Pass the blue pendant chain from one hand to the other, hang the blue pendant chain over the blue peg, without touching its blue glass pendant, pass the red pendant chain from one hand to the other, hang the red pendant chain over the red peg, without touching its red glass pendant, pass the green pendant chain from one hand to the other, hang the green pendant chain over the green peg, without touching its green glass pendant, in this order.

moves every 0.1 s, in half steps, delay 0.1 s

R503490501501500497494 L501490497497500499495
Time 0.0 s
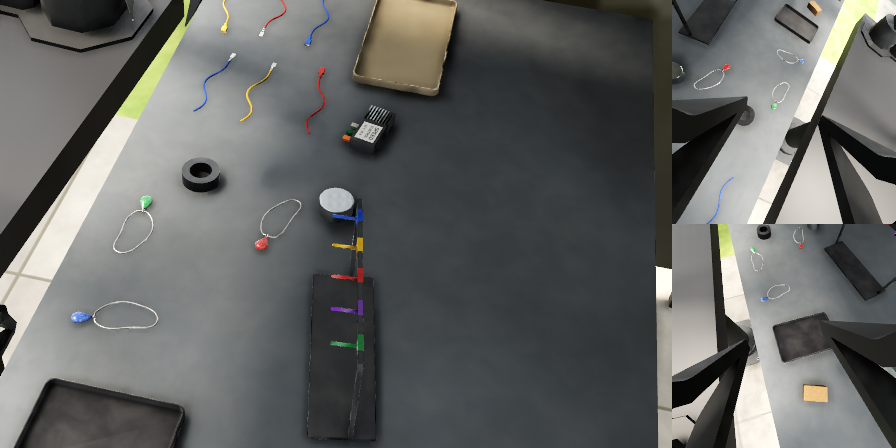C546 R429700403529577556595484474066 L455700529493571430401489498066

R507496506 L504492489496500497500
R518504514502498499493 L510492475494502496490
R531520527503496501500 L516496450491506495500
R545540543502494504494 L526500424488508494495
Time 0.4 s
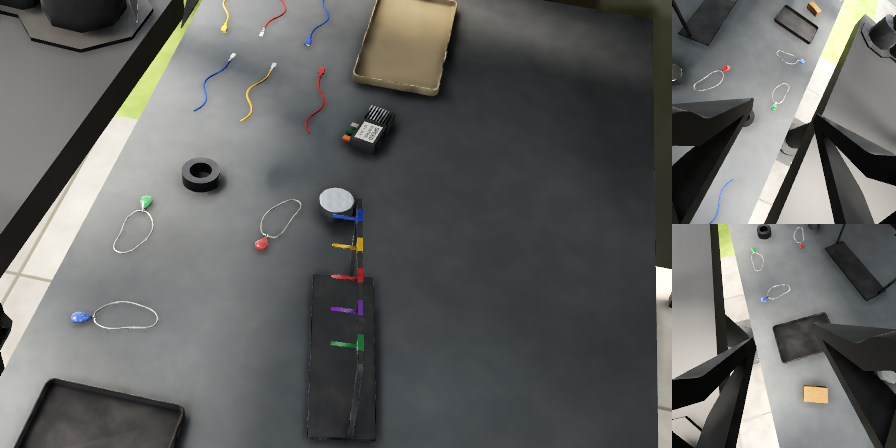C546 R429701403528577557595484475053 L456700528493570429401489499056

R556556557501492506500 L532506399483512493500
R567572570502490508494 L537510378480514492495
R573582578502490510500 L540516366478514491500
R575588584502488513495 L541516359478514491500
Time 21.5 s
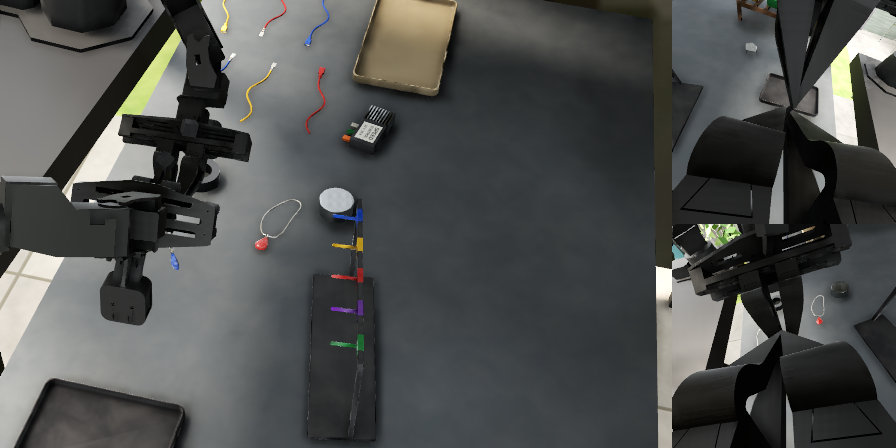C546 R466708458511561578599500486000 L465714454485552416402502518000

R501474502502500495500
hold
hold
hold
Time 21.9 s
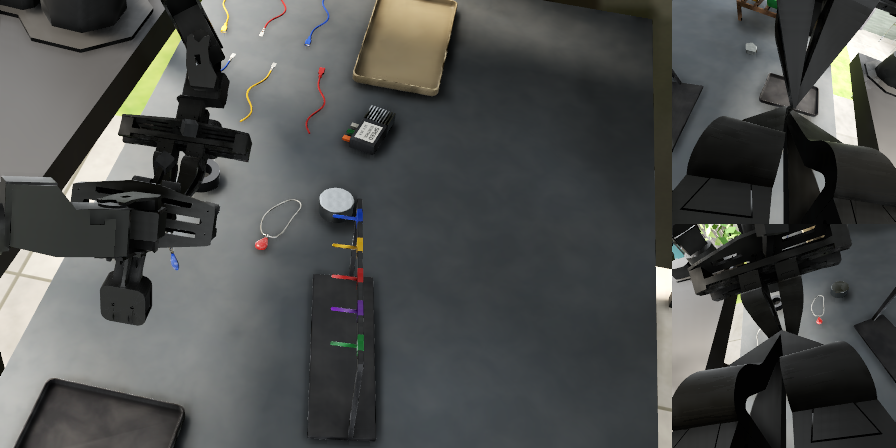C546 R466709458511562578599500486000 L466714454486552416402502518000

hold
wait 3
R501474502502500495520
hold
hold
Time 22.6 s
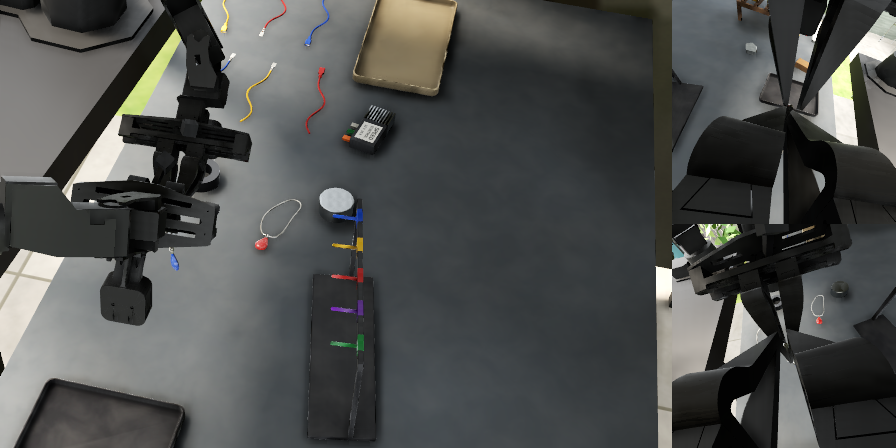C546 R466709458511562578599500486019 L466714454486552416402502518000

hold
hold
hold
hold
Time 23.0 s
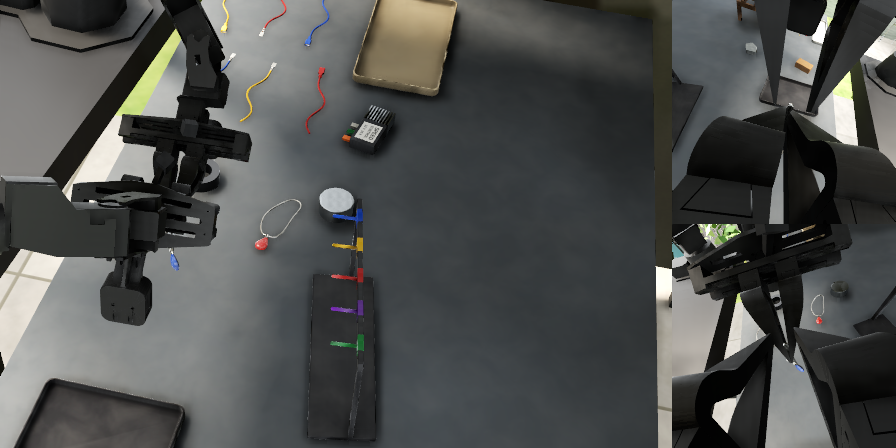C546 R466709458511562578599499486020 L466714454486552416402502518000

R497470499505500496500
R496466495505500496504
R491458486 L503480496
R488450475506500493521 L505480497
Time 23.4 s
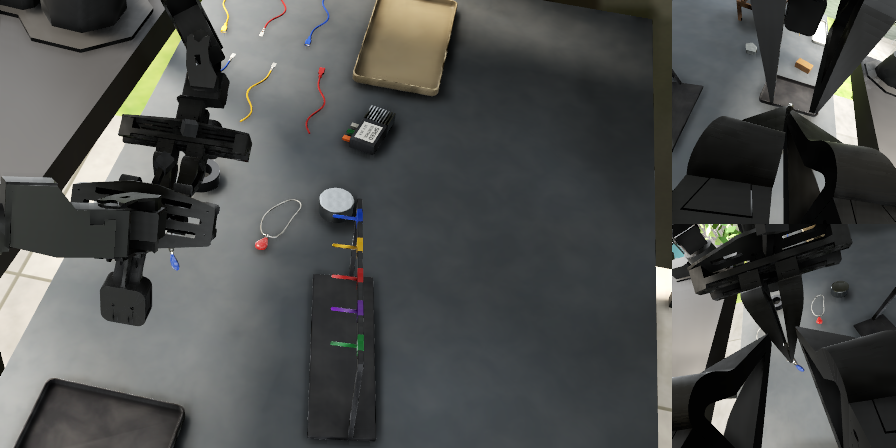C546 R466709458511562578599500486024 L466714454486552416402502518000

R487440458 L514480502497498499500
R485432441506500488521 L527478505497496499500
R484430419 L543476511499494498500
R480434403505502491500 L557472513499492498500
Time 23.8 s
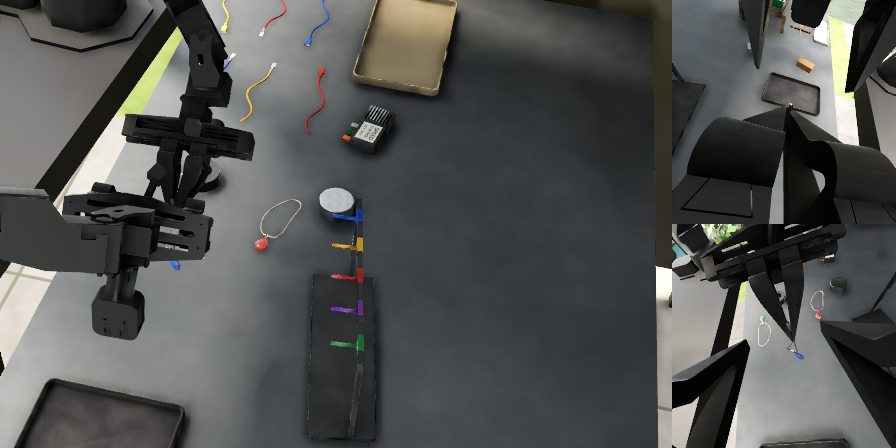C546 R464707452510561578599500487066 L467714455486552416402502517000

R480438392 L574472516499490498500
R480442392 L589472520501486497500
R480448403503500492500 L602472523501484497500
R481452418501500493500 L610470525504484498500
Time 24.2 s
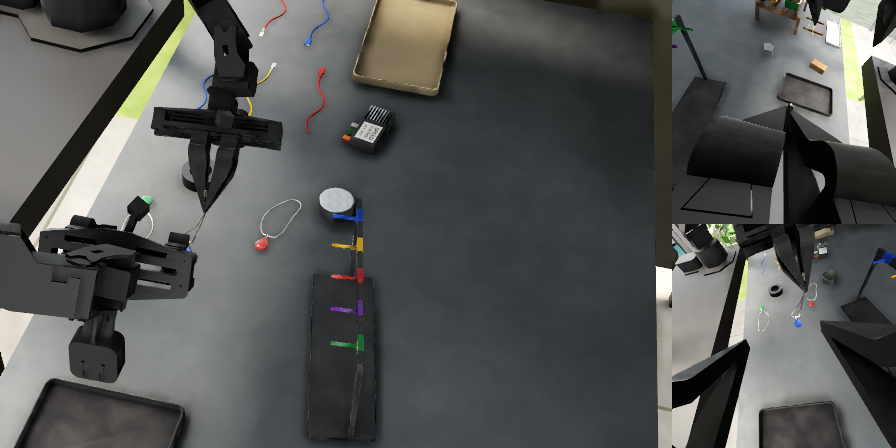C546 R462704436511561578599500486066 L478713458491554416401502512000

R483456442 L610470527504484498500
R487458459 L611470529503484496500
L603470526503486496500
L593470524501486497500
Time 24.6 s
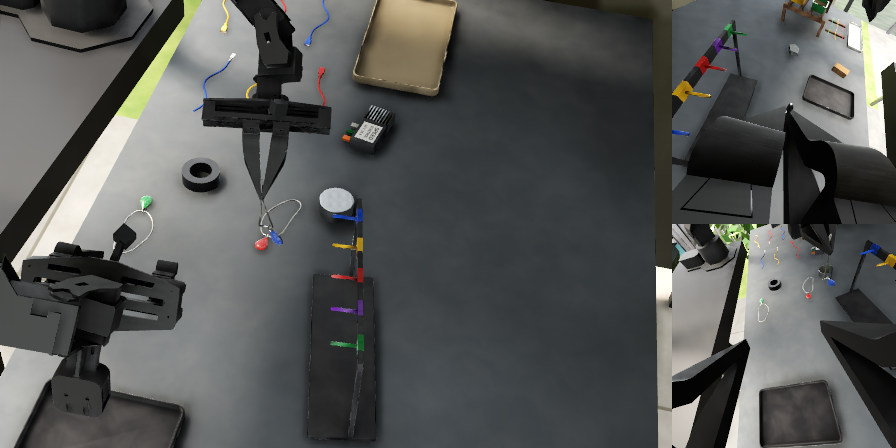C546 R460703427511561578599501486066 L494712462498557418400501503000

L576472519501488497500
L561474516
L543476511498494496500
L529476506
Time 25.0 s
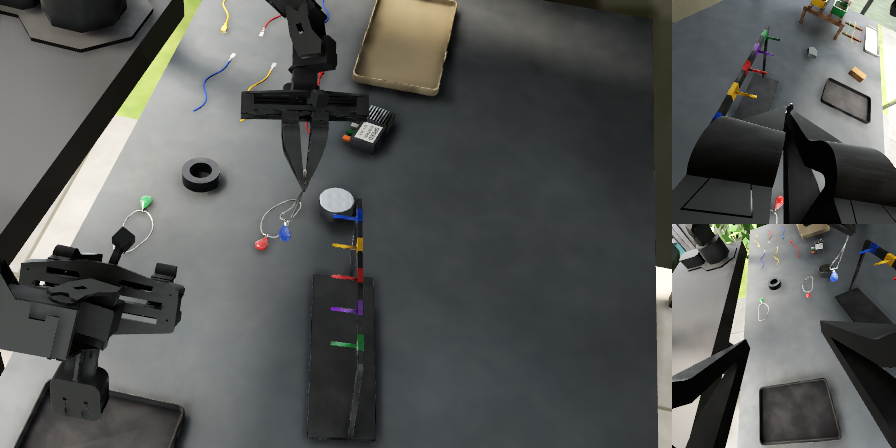C546 R460703426510561578599501486066 L505711465503559419400501497000

hold
hold
hold
hold
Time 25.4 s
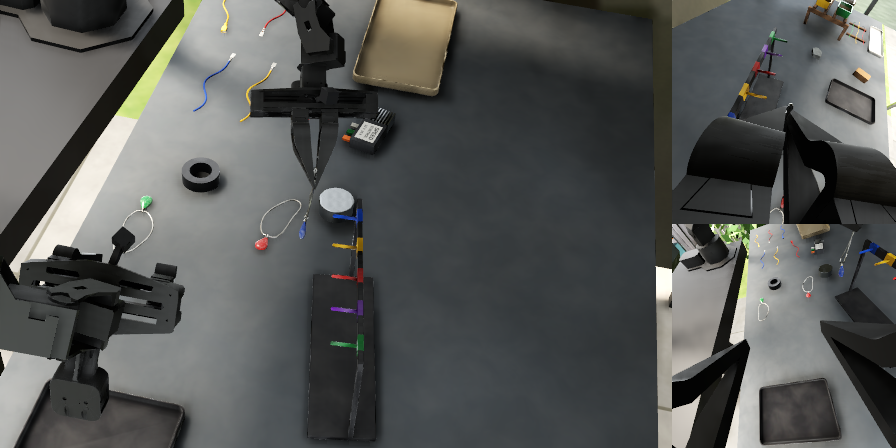C546 R460703426510561578599501486066 L507710466504559419400502496000

hold
hold
hold
hold
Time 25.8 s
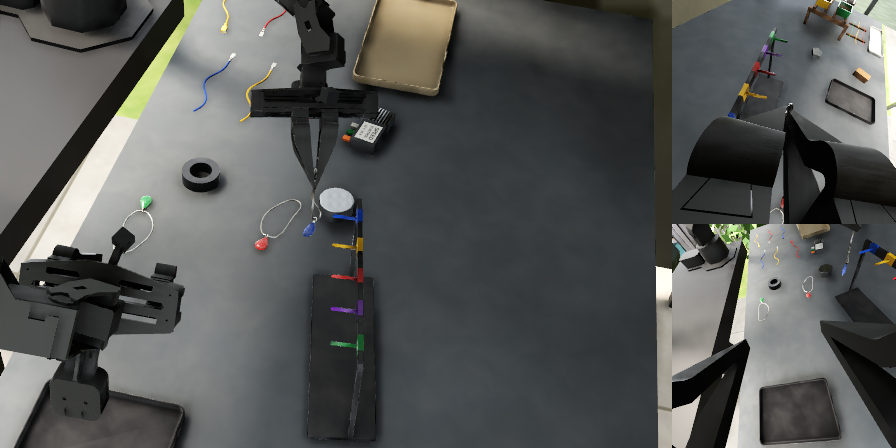C546 R460703426510561578599501486066 L507710466504559419400502496000

hold
hold
hold
hold
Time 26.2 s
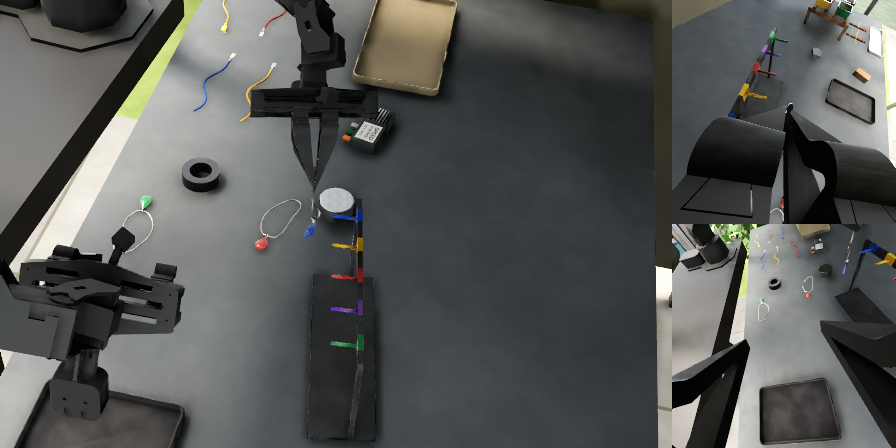C546 R460703426510561578599501486066 L507710466504559419400502496000

hold
hold
hold
hold
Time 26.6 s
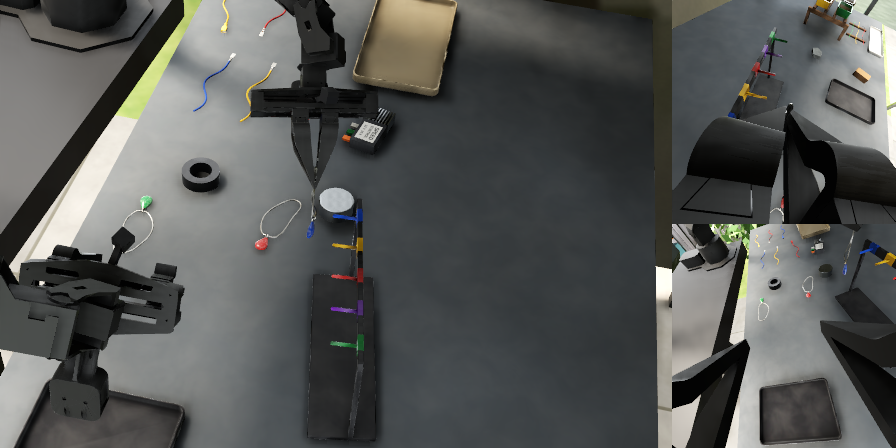C546 R460703426510561578599501486066 L507710466504559419400502496000

hold
hold
hold
hold
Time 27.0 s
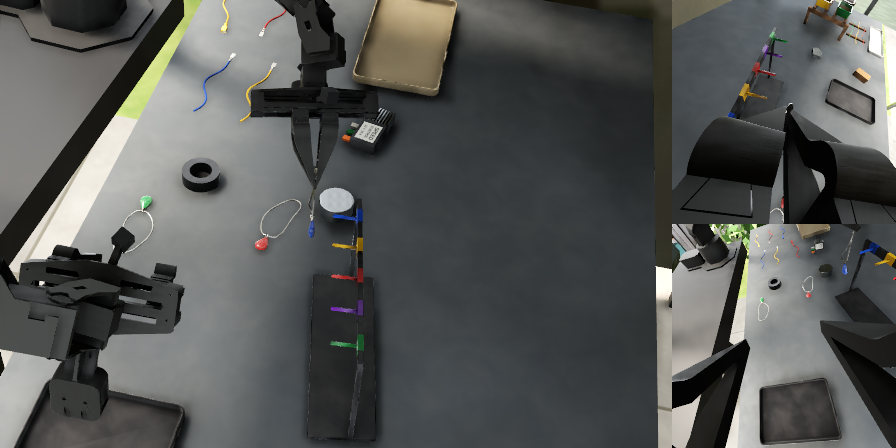C546 R460703426510561578599501486066 L507710466504559419400502496000

hold
hold
hold
hold
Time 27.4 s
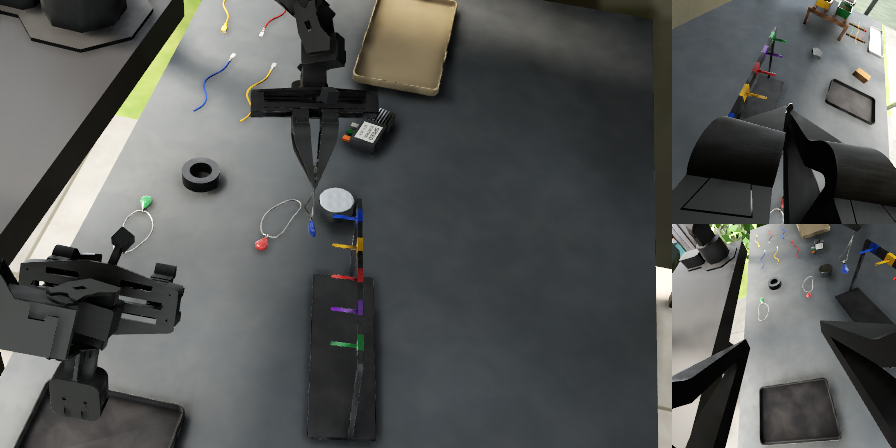C546 R460703426510561578599501486066 L507710466504559419400502496000

hold
hold
hold
hold
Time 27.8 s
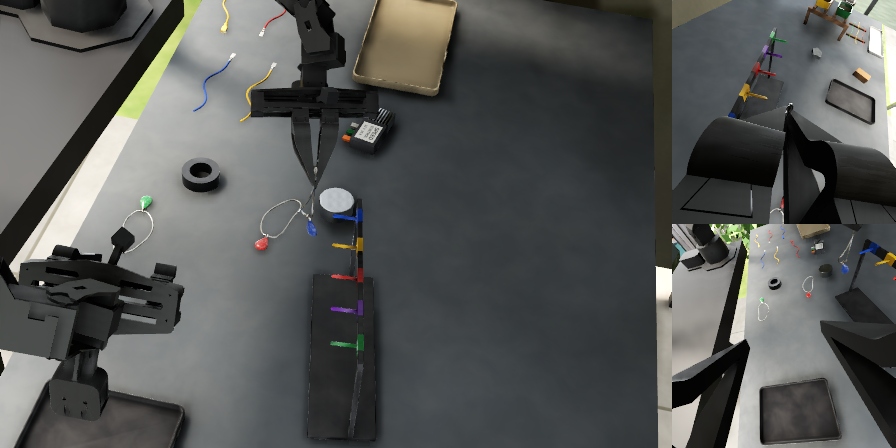C546 R460703426510561578599501486066 L507710466504559419400502496000

hold
hold
hold
hold
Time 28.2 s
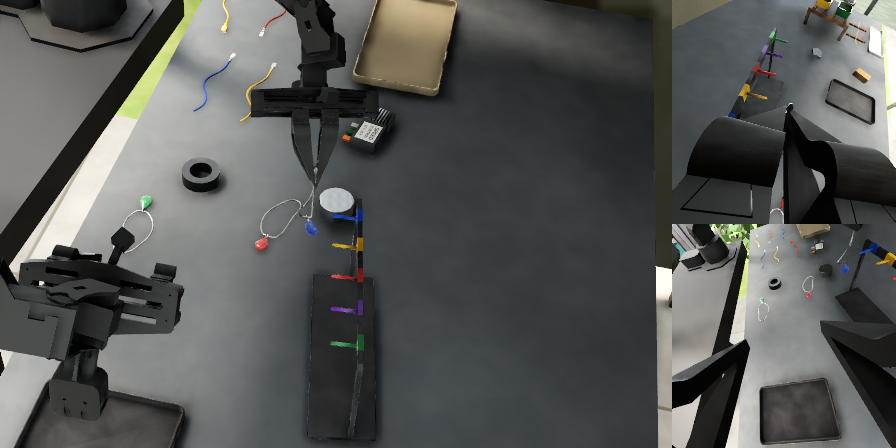C546 R460703426510561578599501486066 L507710466504559419400502496000

hold
hold
hold
hold
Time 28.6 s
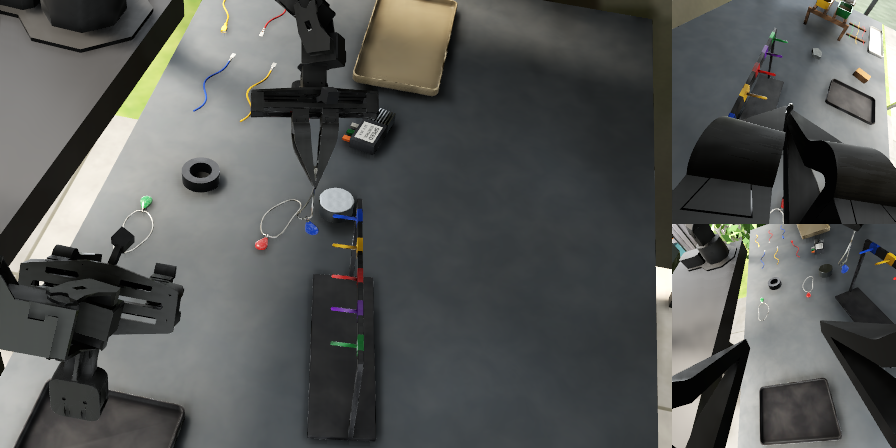C546 R460703426510561578599501486066 L507710466504559419400502496000

hold
hold
hold
hold
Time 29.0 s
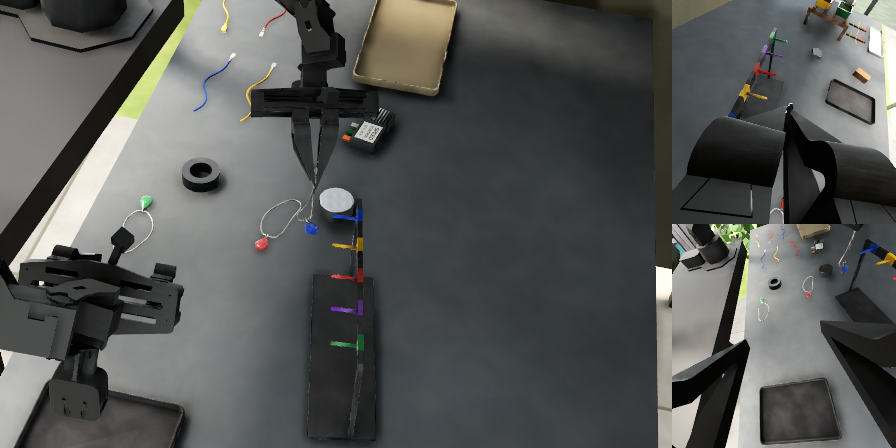C546 R460703426510561578599501486066 L507710466504559419400502496000

hold
hold
hold
hold
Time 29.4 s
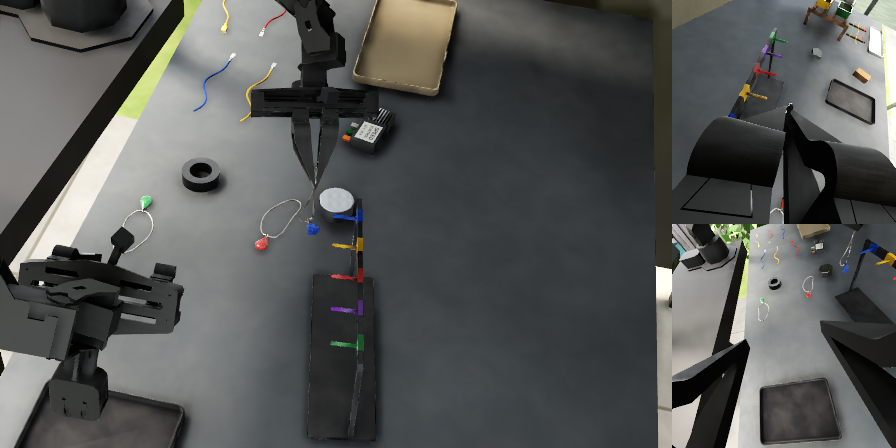C546 R460703426510561578599501486066 L507710466504559419400502496000

hold
hold
hold
hold
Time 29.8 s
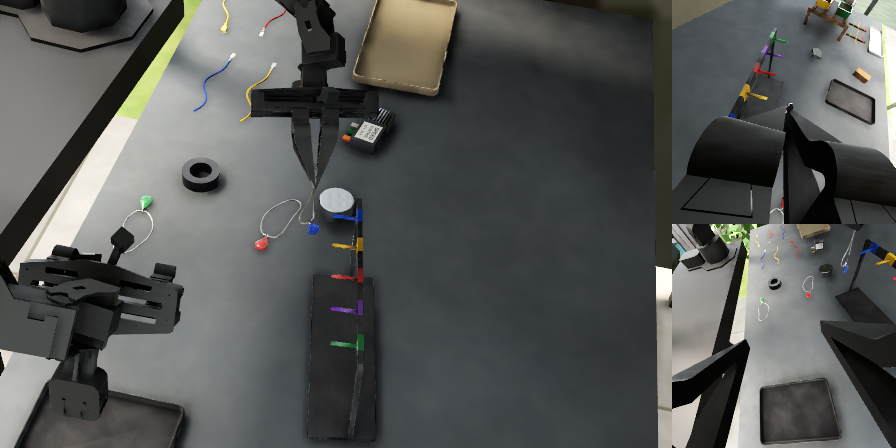C546 R460703426510561578599501486066 L507710466504559419400502496000

hold
R495464498
L504480498
hold
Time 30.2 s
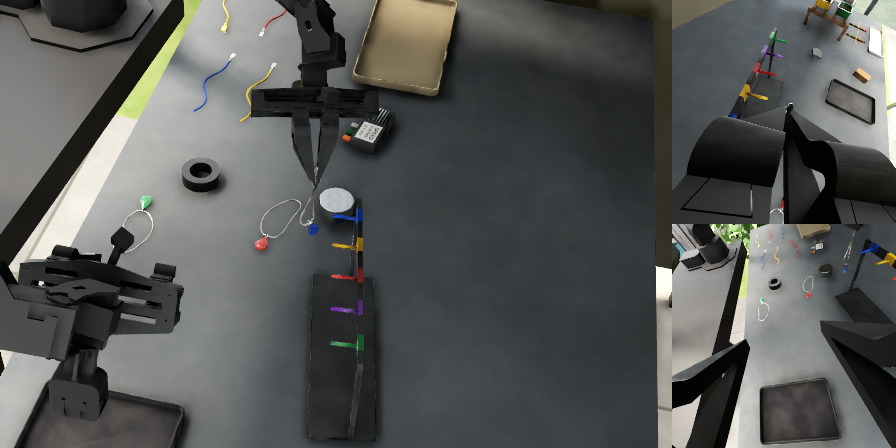C546 R460703426510561578599501486066 L507710466504559419400502496000

hold
hold
hold
hold
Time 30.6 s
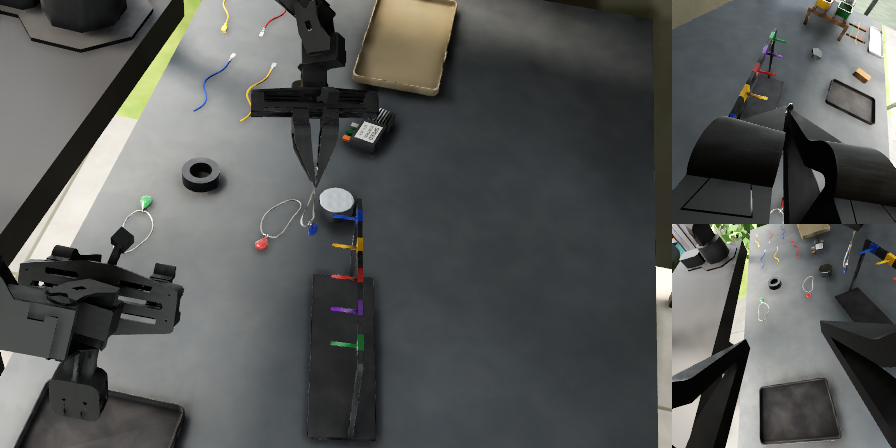C546 R460703426510561578599501486066 L507710466504559419400502496000

hold
hold
hold
hold
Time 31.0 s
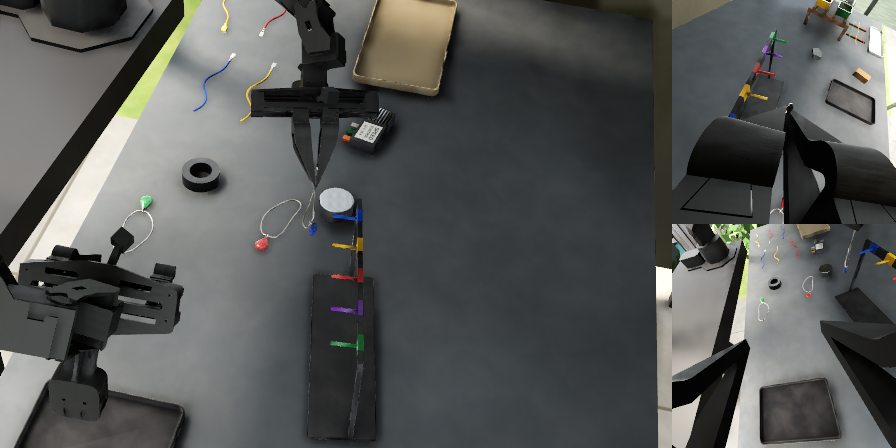C546 R460703426510561578599501486066 L507710466504559419400502496000

hold
hold
hold
hold
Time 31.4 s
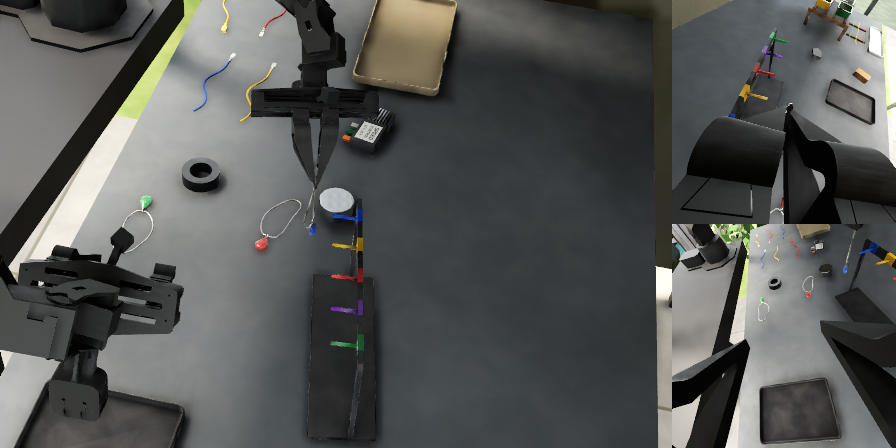C546 R460703426510561578599501486066 L507710466504559419400502496000

hold
hold
hold
hold
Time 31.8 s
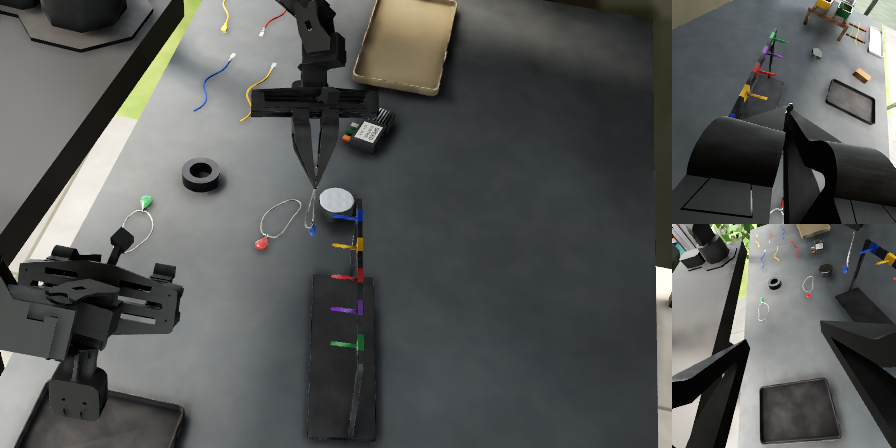C546 R460703426510561578599501486066 L507710466504559419400502496000

hold
hold
hold
hold
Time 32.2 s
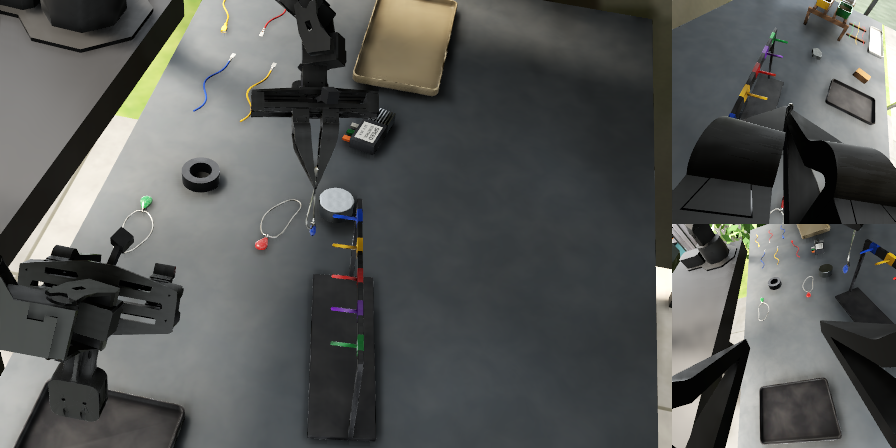C546 R460703426510561578599501486066 L507710466504559419400502496000

hold
hold
hold
hold
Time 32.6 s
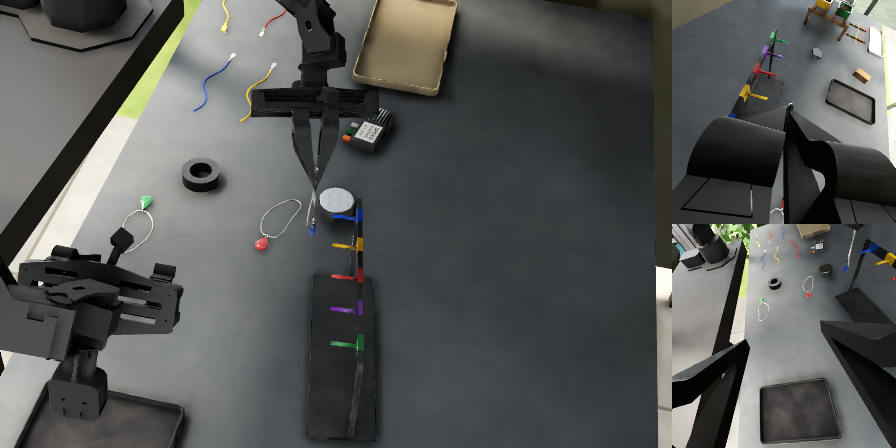C546 R460703426510561578599501486066 L507710466504559419400502496000

hold
hold
hold
hold
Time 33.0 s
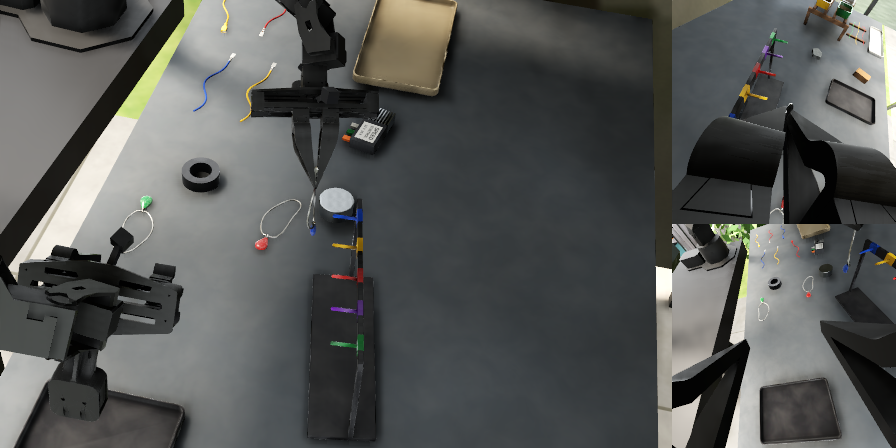C546 R460703426510561578599501486066 L508710466504559419400502496000

hold
hold
hold
hold
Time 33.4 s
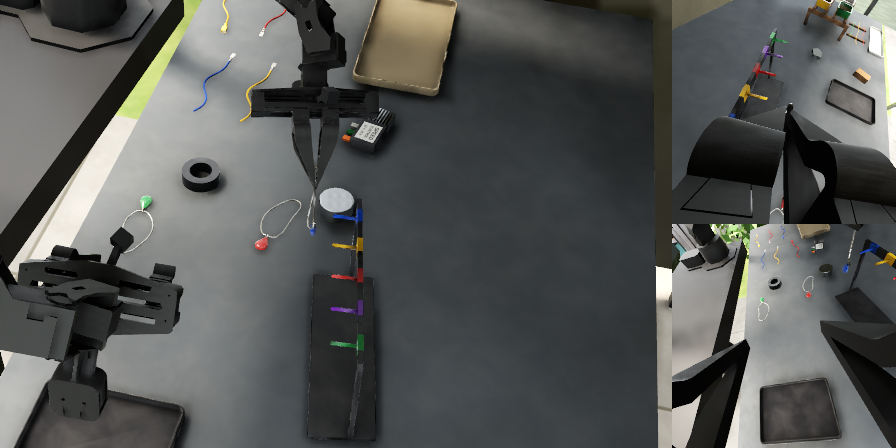C546 R460703426510561578599501486066 L508710466504559419400502496000

hold
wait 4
R496464500
hold
hold
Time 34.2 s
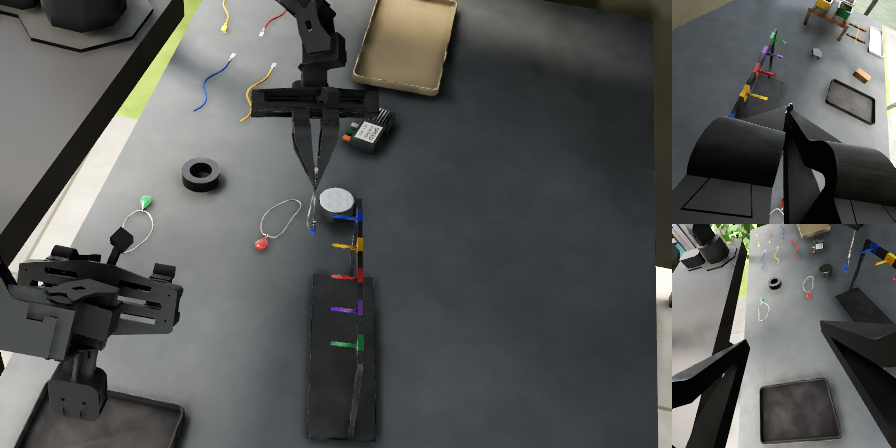C546 R460703426510561578599501486066 L508710466504559419400502496000

hold
hold
hold
hold
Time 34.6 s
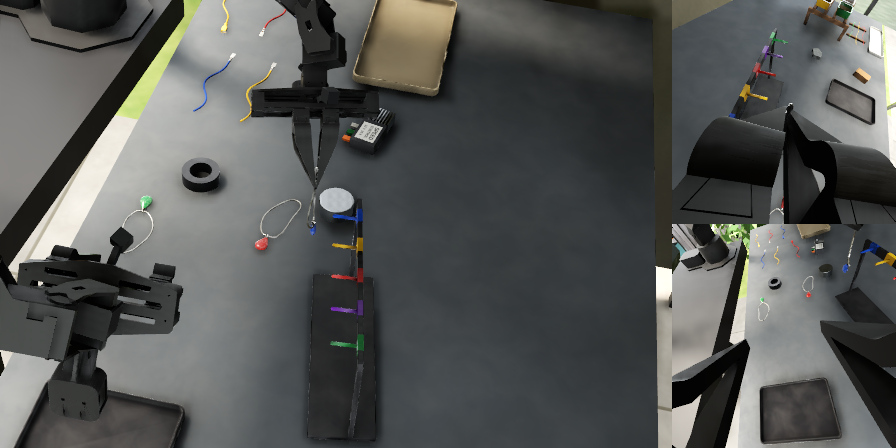C546 R460703426510561578599501486066 L508710466504559419400502496000

hold
hold
hold
hold
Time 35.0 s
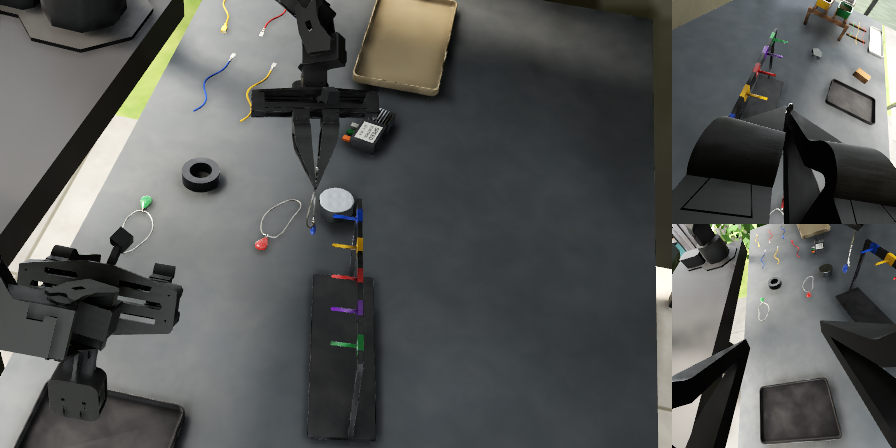C546 R460703426510561578599501486066 L508710466504559419400502496000

hold
hold
hold
hold
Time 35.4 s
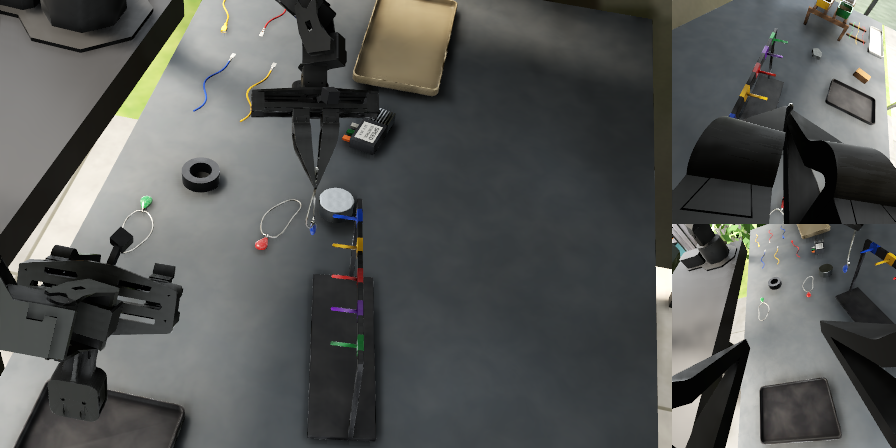C546 R460703426510561578599501486066 L508710466504559419400502496000

hold
hold
hold
hold
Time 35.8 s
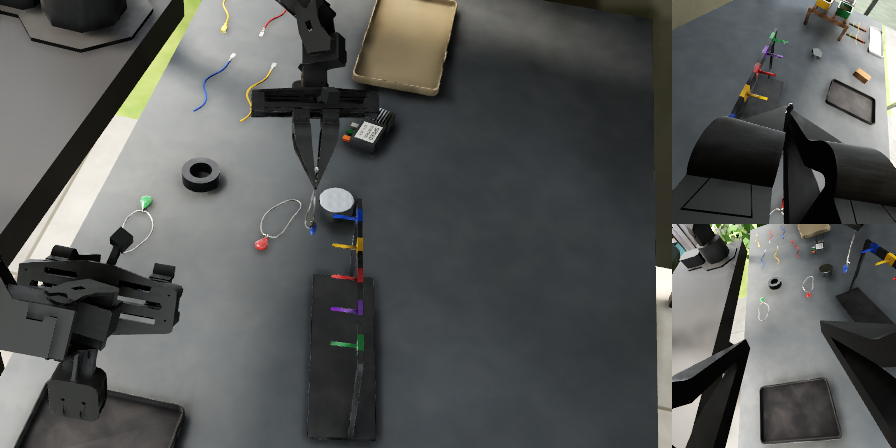C546 R460703426510561578599501486066 L508710466504559419400502496000

hold
hold
hold
hold
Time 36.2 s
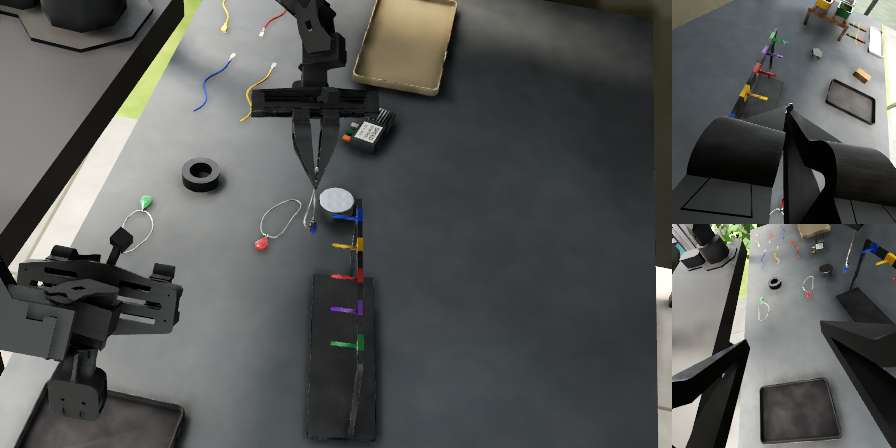C546 R460703426510561578599501486066 L508710466504559419400502496000

hold
hold
hold
hold
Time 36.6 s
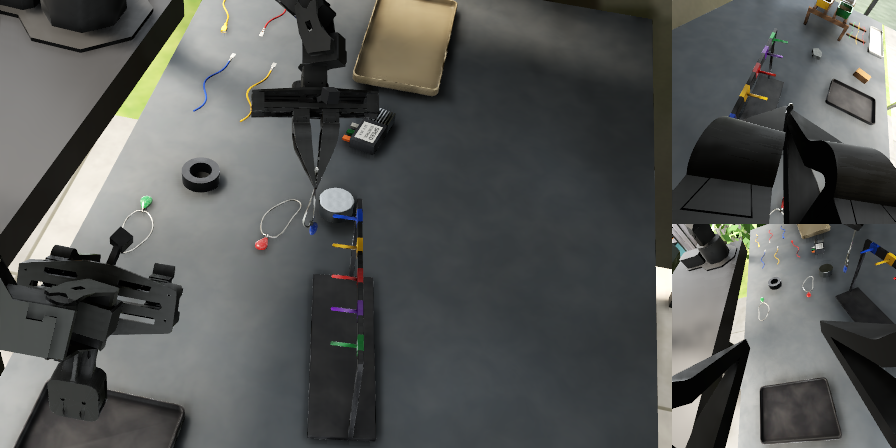C546 R460703426510561578599501486066 L508710466504559419400502496000

hold
hold
hold
hold
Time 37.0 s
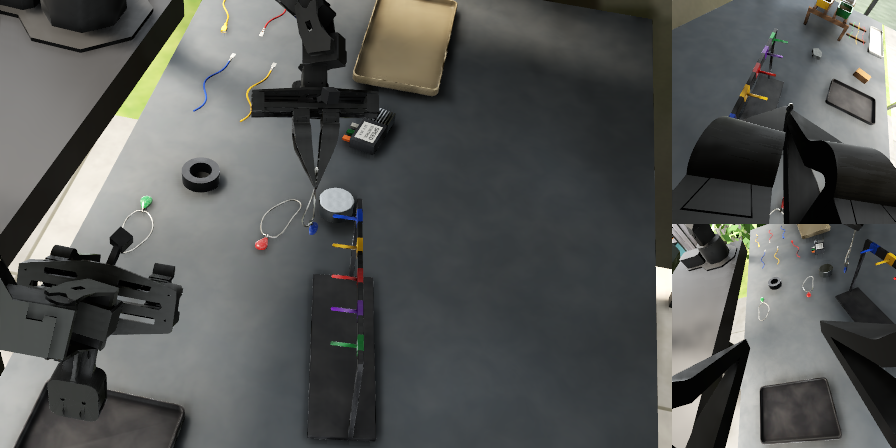C546 R460703426510561578599501486066 L508710466504559419400502496000

hold
hold
hold
hold
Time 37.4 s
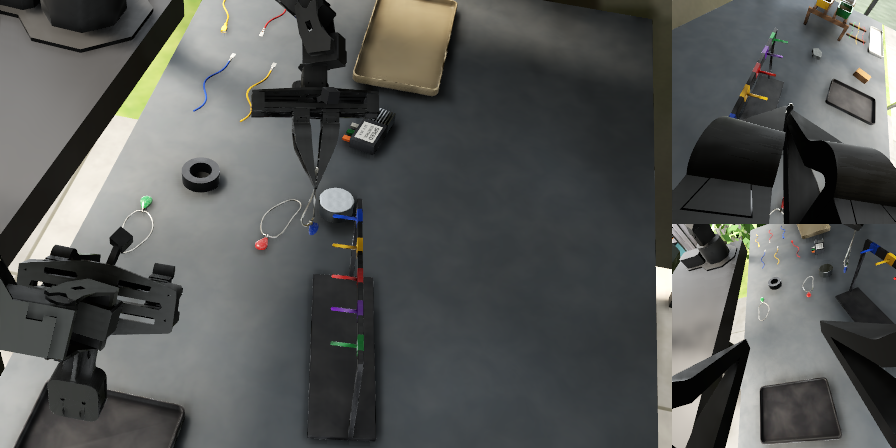C546 R460703426510561578599501486066 L508710466504559419400502496000

hold
hold
hold
hold
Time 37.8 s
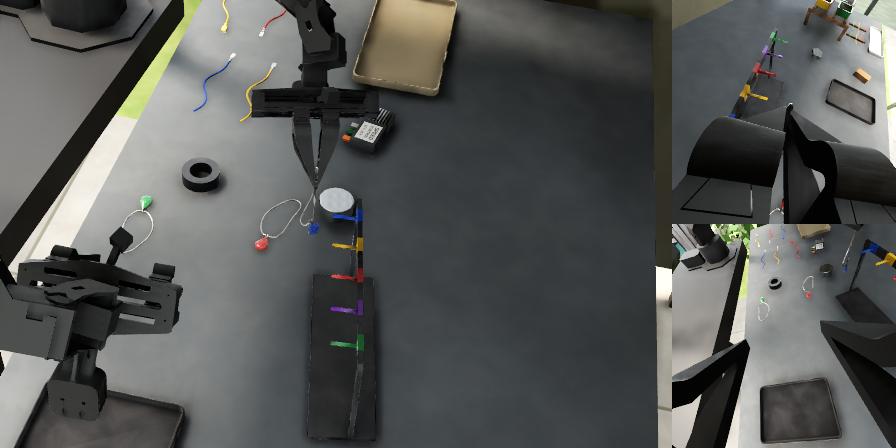C546 R460703426510561578599501486066 L508710466504559419400502496000

hold
hold
hold
hold
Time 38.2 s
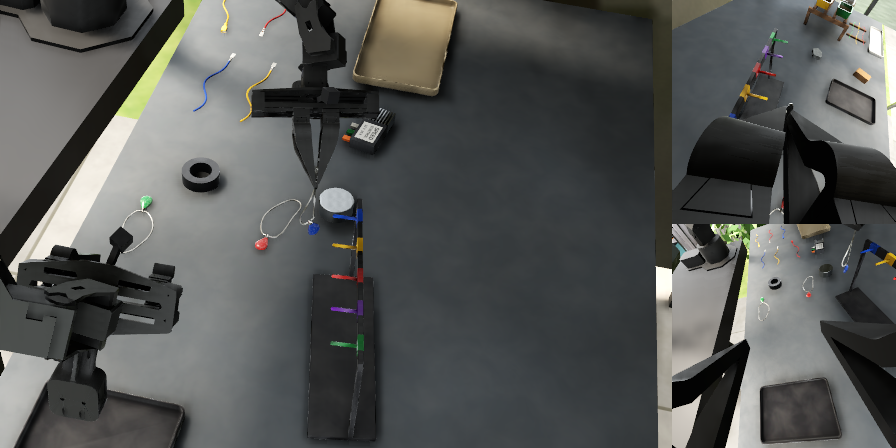C546 R460703426510561578599501486066 L508710466504559419400502496000

hold
hold
hold
hold
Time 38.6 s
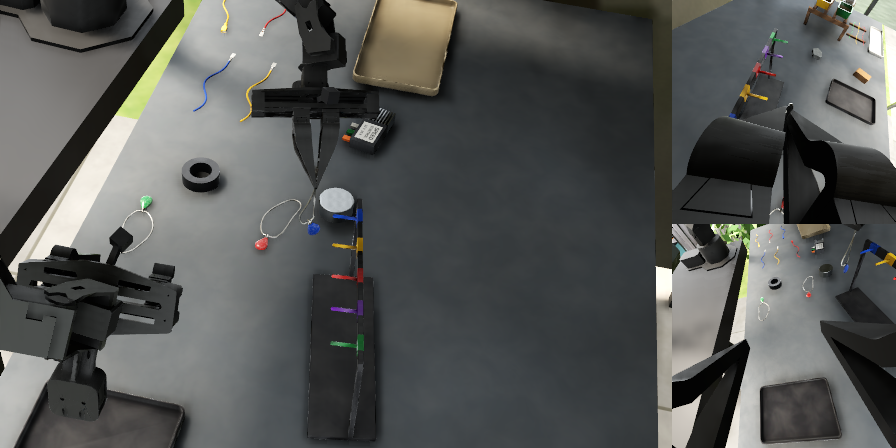C546 R460703426510561578599501486066 L508710466504559419400502496000

hold
hold
hold
hold
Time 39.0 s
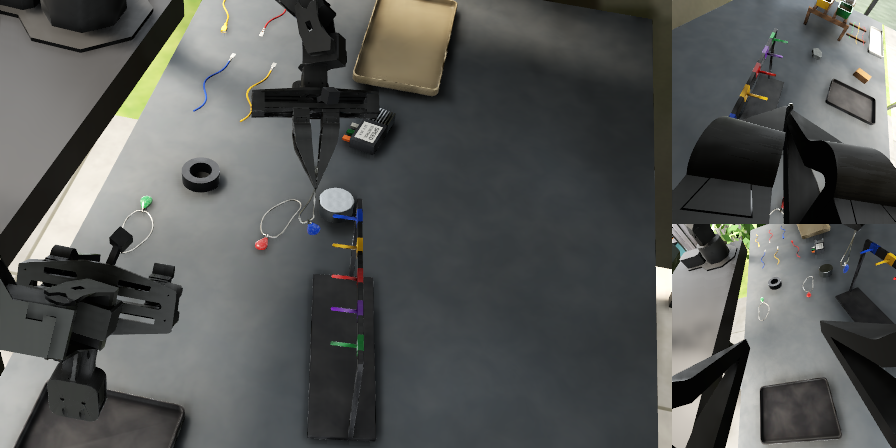C546 R460703426510561578599501486066 L508710466504559419400502496000

hold
hold
hold
hold
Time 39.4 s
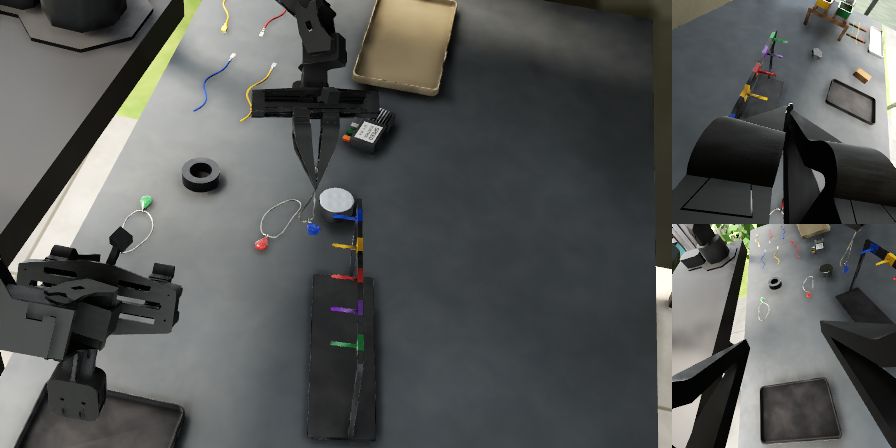C546 R460703426510561578599501486066 L508710466504559419400502496000

hold
hold
hold
hold
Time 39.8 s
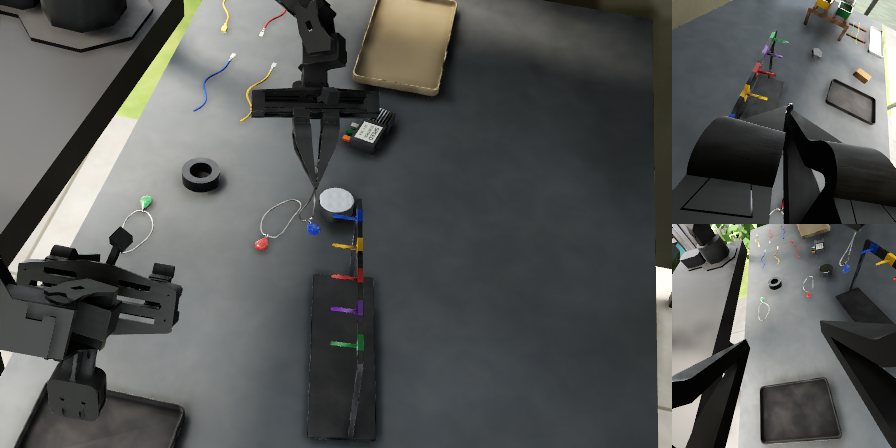C546 R460703426510561578599501486066 L508710466504559419400502496000

hold
hold
hold
hold
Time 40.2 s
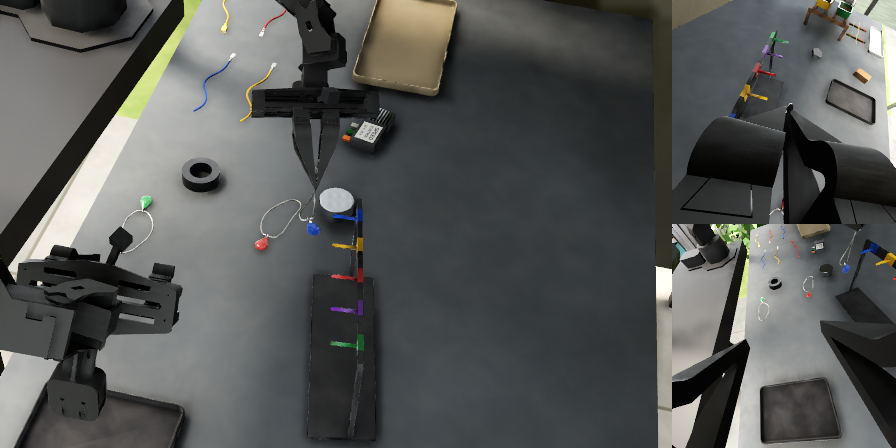C546 R460703426510561578599501486066 L508710466504559419400502496000

hold
hold
hold
hold
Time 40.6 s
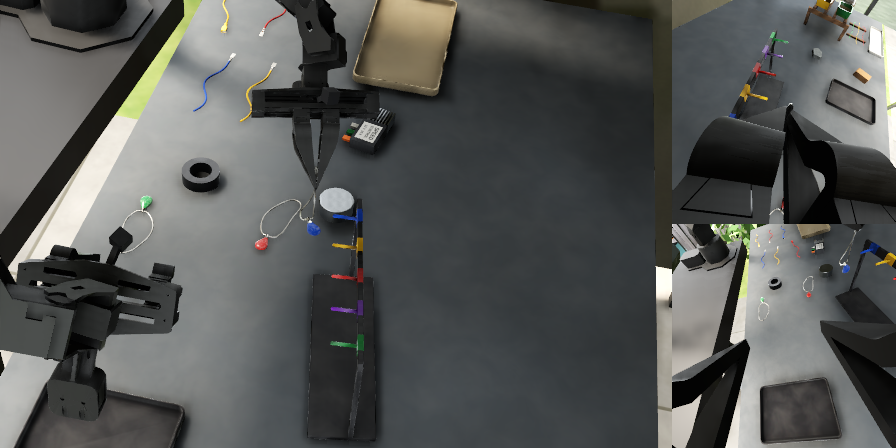C546 R460703426510561578599501486066 L508710466504559419400502496000

hold
hold
hold
hold
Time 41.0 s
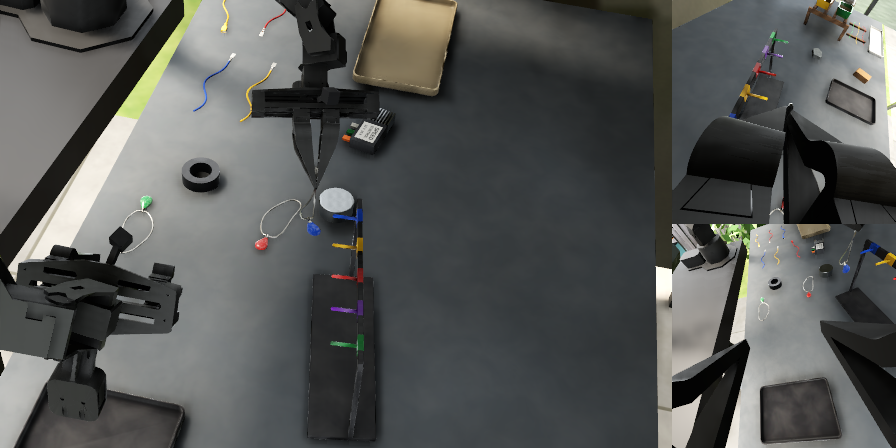C546 R460703426510561578599501486066 L508710466504559419400502496000

hold
hold
hold
hold
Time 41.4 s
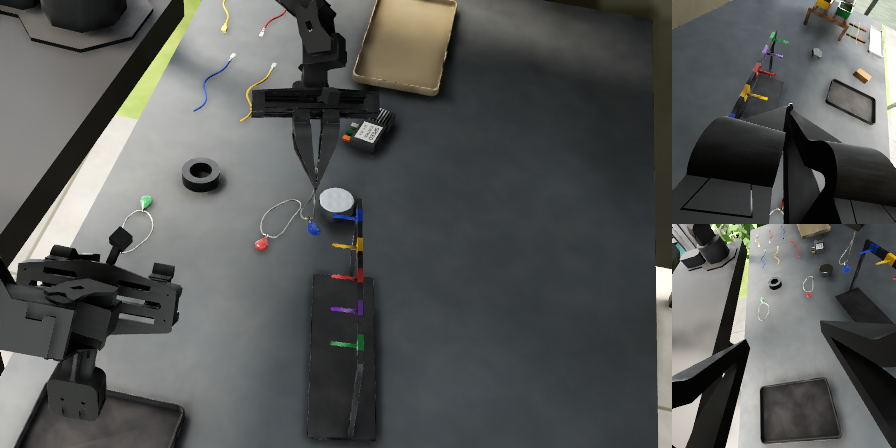C546 R460703426510561578599501486066 L508710466504559419400502496000

hold
hold
hold
hold
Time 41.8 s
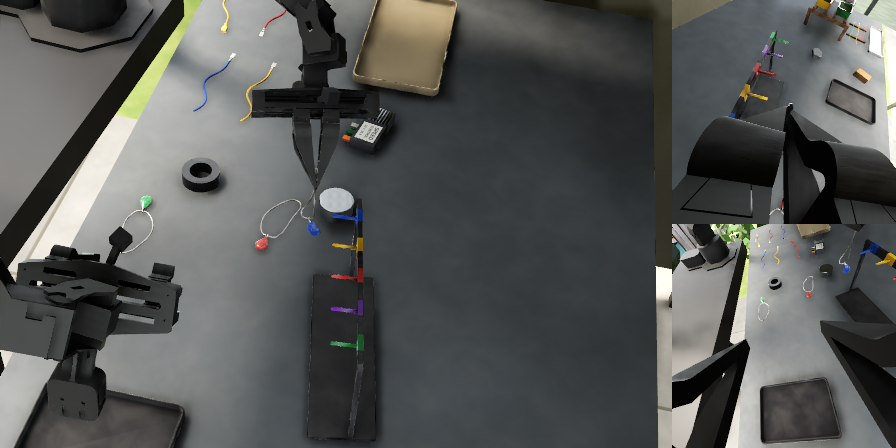C546 R460703426510561578599501486066 L508710466504559419400502496000

hold
hold
hold
hold
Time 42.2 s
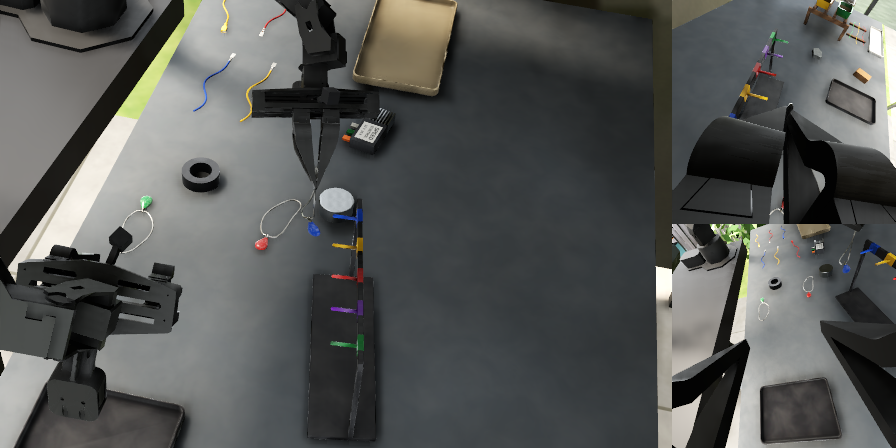C546 R460703426510561578599501486066 L508710466504559419400502496000

hold
hold
hold
hold
